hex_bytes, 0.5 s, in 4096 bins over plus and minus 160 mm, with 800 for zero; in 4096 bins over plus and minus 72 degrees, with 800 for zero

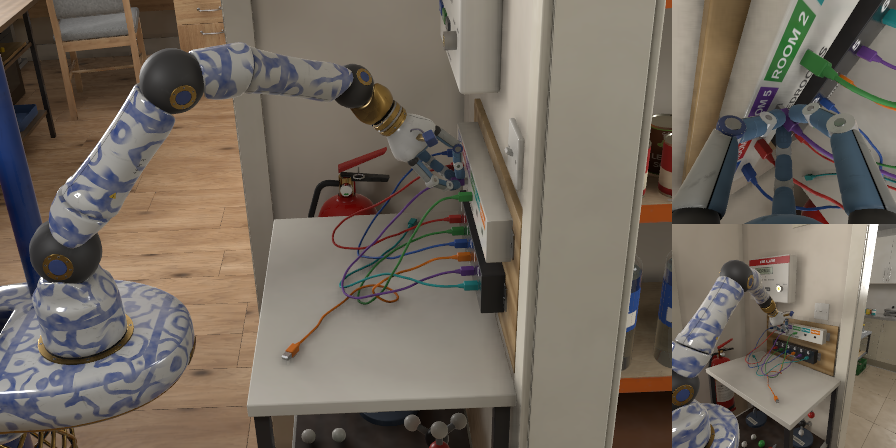R 173 686 1416, 70 71 0, -71 70 6, 9, tips 0 -7 145, 13 7 146, -14 8 146. Base. Camera 1763, -3 48 88, 100 6 0

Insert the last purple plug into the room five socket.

80F8AA7989117FD794CEC8007548108398298037B683A806800800800
